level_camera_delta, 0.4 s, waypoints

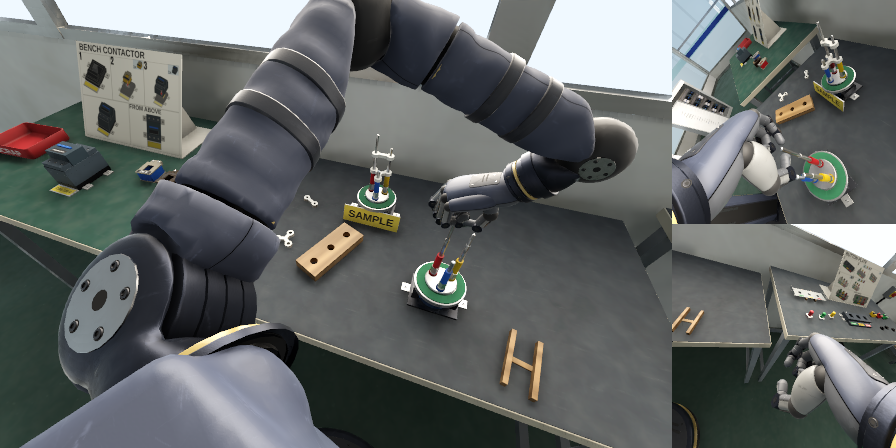R 495 365 -183, -17 97 19, 76 0 65, 11, tips 17 28 106, 18 66 108, 6 43 74, -10 40 66, -21 39 59. L 212 379 351, 0 100 0, 88 0 -47, 6, tips 18 -32 106, 18 -62 108, 7 -44 74, -10 -40 66, -22 -39 60. Base. Head 50 47. Camera 606, 0 73 68, 100 0 0

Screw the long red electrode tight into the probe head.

R500500500500500500499t500500500i500500500m500500500r500500499l500500500 L500500500500500500494t500495500i501509500m500500499r500500500l500500500 B500500500
